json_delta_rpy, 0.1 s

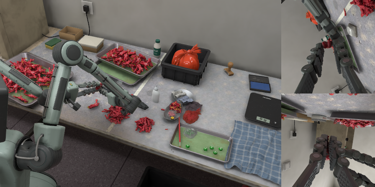R 553 -288 128, 66 69 -29, -70 71 10, 5. L 525 -260 161, 74 -60 -29, -13 29 -95, 20. Camera -468 -597 979, 76 10 -64, 14 -99 1

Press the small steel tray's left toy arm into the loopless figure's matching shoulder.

{"right": {"position": {"x": 1.9, "y": -0.6, "z": -0.4}, "grip": 0.00}, "left": {"grip": 0.00}}
